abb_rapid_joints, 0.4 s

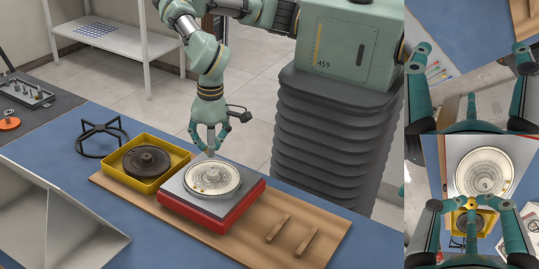R joints 112 30 -114 97 -99 90 -124, 512 -155 143, -1 -1 -100, 93 -38 0, 18, tips 0 -17 145, 15 8 145, -14 8 145. L joints 110 51 -95 82 -125 128 -105, 529 369 239, 0 0 -100, 0 -100 0, 142, tips 0 82 147, 71 -41 147, -71 -41 147. Torso joints 354. Base. Camera 1244 338 779, -68 -48 -56, -57 82 0
T_ROB_R: MoveAbsJ [112.4,30.3,-114.5,97.4,-98.8,90.4,-124.0], vmax, fine, tool0;
T_ROB_R: g_MoveTo 17.8;
T_ROB_R: Set_thumb [0.0,-17.0,145.2];
T_ROB_R: Set_index [15.2,8.2,144.8];
T_ROB_R: Set_middle [-14.1,8.4,144.6];
T_ROB_L: MoveAbsJ [110.0,51.4,-94.6,82.1,-125.1,128.4,-104.6], vmax, fine, tool0;
T_ROB_L: g_MoveTo 142.1;
T_ROB_L: Set_thumb [0.0,82.0,146.6];
T_ROB_L: Set_index [71.1,-41.0,146.5];
T_ROB_L: Set_middle [-71.1,-41.1,146.5];
Set_torso [354.2];
Set_base [0.0,0.0,0.0];

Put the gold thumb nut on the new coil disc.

T_ROB_R: MoveAbsJ [110.8,24.9,-115.1,89.8,-96.8,89.4,-158.8], vmax, fine, tool0;
T_ROB_R: g_MoveTo 3.1;
T_ROB_R: Set_thumb [0.0,2.2,134.7];
T_ROB_R: Set_index [-9.3,-5.5,128.5];
T_ROB_R: Set_middle [9.9,-5.7,127.8];
T_ROB_L: MoveAbsJ [110.0,51.5,-94.6,82.2,-125.1,128.4,-104.6], vmax, fine, tool0;
Set_base [0.1,0.0,0.0];
